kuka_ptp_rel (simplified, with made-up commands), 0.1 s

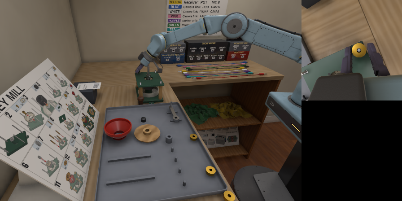R joints 14 66 2 47 4 36 -33, 860 -164 122, 62 0 -79, 1 -100 0, 31. Torso joints 582. Camera 711 713 451, 8 -86 -50, -100 -9 0

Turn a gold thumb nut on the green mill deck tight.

PTP_REL {A1 -0.20, A2 0.00, A3 -0.26, A4 0.09, A5 0.02, A6 -0.29, A7 0.54}
GRIP(41.8)
